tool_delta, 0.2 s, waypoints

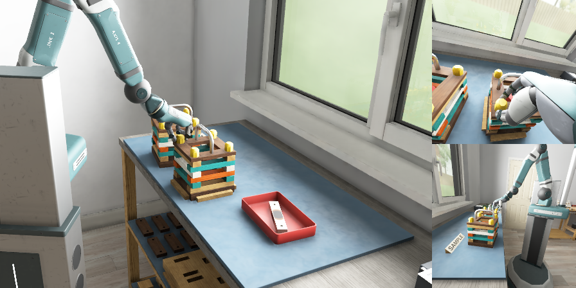R -99 541 1354, 0 90 43, 100 0 -1, 10, tips 10 29 123, 17 65 125, 7 43 64. Base. Camera 714, 1 38 92, 100 -3 0

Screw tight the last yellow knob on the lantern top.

R499501498502492492503t501496500i499502499m500500502 B500500500
